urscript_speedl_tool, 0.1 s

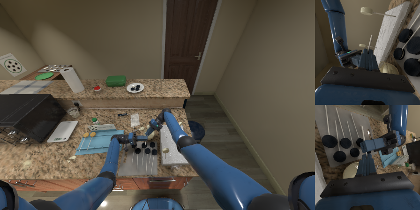R -79 732 440, -66 61 -43, -70 -71 8, 3. L -87 731 402, 100 1 6, -1 100 0, 3. Base. Camera 1775, 0 69 72, 100 0 0

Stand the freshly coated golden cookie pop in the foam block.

speedl(in_tool([0.000, 0.000, 0.000, 0.00, 0.00, 0.00]), a=5) # right
rq_move(239) # right
speedl(in_tool([0.003, -0.006, 0.001, 0.00, 0.00, 0.00]), a=5) # left
rq_move(213) # left
set_base([0.000, 0.000, 0.00])
